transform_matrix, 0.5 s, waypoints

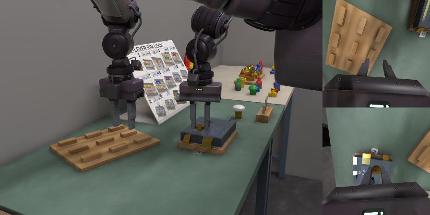R 346 106 918, 0 1 -100, 82 58 1, 25. L 446 297 943, 0 -1 -100, -93 -37 1, 39. Base. Camera -214 708 1208, 74 -61 -28, -64 -77 -2
right matrix: -0.578 0.816 -0.001 0.346 0.816 0.578 0.011 0.106 0.009 0.005 -1.000 0.918; gripper: 0.025
left matrix: 0.371 -0.928 -0.003 0.446 -0.928 -0.371 -0.007 0.297 0.006 0.005 -1.000 0.943; gripper: 0.039
base: 0.000 0.000 0.000

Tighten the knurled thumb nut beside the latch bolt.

right matrix: 0.535 0.845 0.009 0.347 0.845 -0.535 0.004 0.105 0.008 0.005 -1.000 0.917; gripper: 0.000
left matrix: 0.372 -0.928 -0.003 0.446 -0.928 -0.372 -0.006 0.297 0.005 0.005 -1.000 0.943
